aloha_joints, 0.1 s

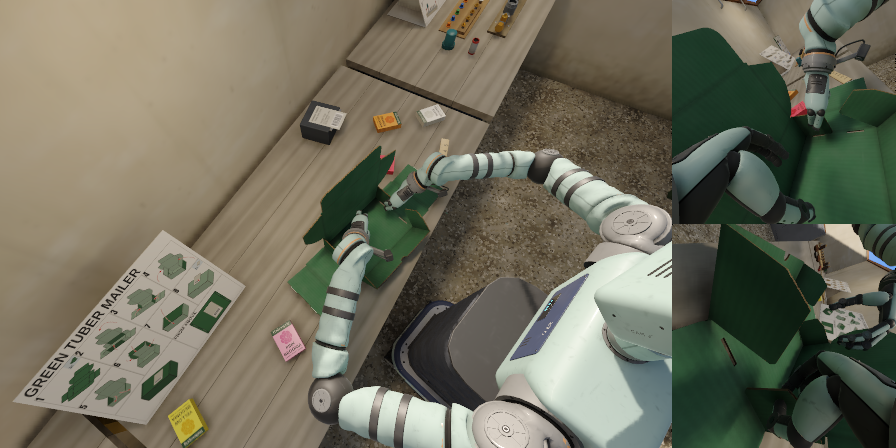R joints 49 46 -45 97 82 -58 -35, 550 -113 40, 48 -2 -88, 4 100 0, 0, tips 14 30 90, 16 42 91, 5 39 51. L joints 62 45 -52 102 82 -63 38, 521 37 112, -3 -20 -98, -70 70 -12, 55, tips 13 -6 105, 18 -73 106, 4 -74 105. Torso joints 242. Base. Camera 325 312 937, 30 -26 -92, -73 -68 -4
[1.082, 0.784, -0.900, 1.775, 1.426, -1.107, 0.672, 0.68, 0.013, -0.006, 0.105, 0.018, -0.073, 0.106, 0.004, -0.074, 0.105, 0.849, 0.797, -0.783, 1.690, 1.431, -1.008, -0.612, 0.00, 0.014, 0.030, 0.090, 0.016, 0.042, 0.091, 0.005, 0.039, 0.051, 0.242, 0.000, 0.000, 0.000]

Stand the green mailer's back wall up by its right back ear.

[1.083, 0.782, -0.900, 1.770, 1.429, -1.106, 0.664, 0.70, 0.013, -0.005, 0.105, 0.018, -0.074, 0.106, 0.004, -0.074, 0.105, 0.849, 0.792, -0.785, 1.678, 1.433, -1.004, -0.621, 0.00, 0.017, 0.040, 0.086, 0.018, 0.034, 0.087, 0.005, 0.038, 0.052, 0.242, 0.000, 0.000, 0.000]
